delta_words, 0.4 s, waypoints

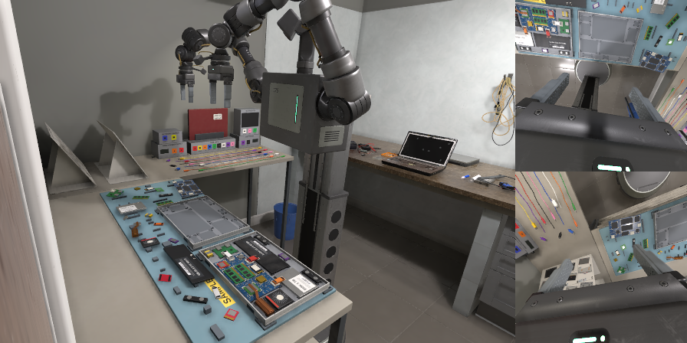R -342 140 1499, 0 100 0, 51 0 -86, 110. L -126 104 1047, 0 100 0, -51 0 86, 110. Base. Camera 570, 2 32 95, 100 -5 0

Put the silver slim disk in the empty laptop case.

R right 1 away 1 tipaway 0 L right 1 away 1 tipaway 0 B500500630
